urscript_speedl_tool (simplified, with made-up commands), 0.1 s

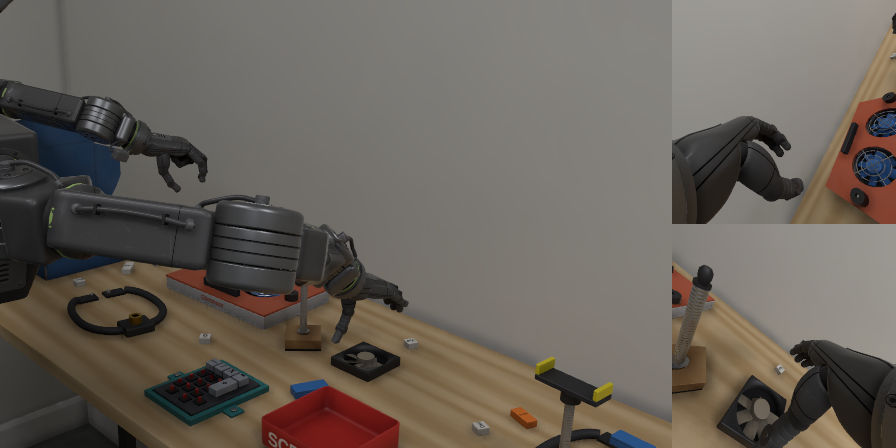R 59 555 1196, 7 98 20, 68 -19 71, 81, tips 12 -24 95, 18 103 96, 3 101 99, -10 100 96, -24 97 79. L -271 427 1539, 32 91 25, -88 38 -28, 37, tips 12 -15 104, 20 -64 105, 5 -64 106, -8 -34 56, -18 -33 50. Base. Camera 629, 1 31 95, 100 -3 0

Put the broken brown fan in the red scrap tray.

right: speedl(in_tool([-0.026, -0.004, 0.090, 0.49, 0.42, 0.05]), a=5)
right: rq_move(0)
right: set_thumb([0.000, 0.009, 0.006])
right: set_index([0.000, 0.000, 0.000])
right: set_middle([0.000, -0.043, 0.014])
right: set_ring([-0.002, -0.025, 0.022])
right: set_little([0.000, 0.000, 0.000])
left: speedl(in_tool([0.000, 0.000, 0.000, 0.00, 0.00, 0.00]), a=5)
left: rq_move(136)
left: set_thumb([0.000, 0.000, 0.000])
left: set_index([0.000, 0.000, 0.000])
left: set_middle([0.000, 0.000, 0.000])
left: set_ring([0.000, 0.000, 0.000])
left: set_little([0.000, 0.000, 0.000])
set_base([0.000, 0.000, 0.00])
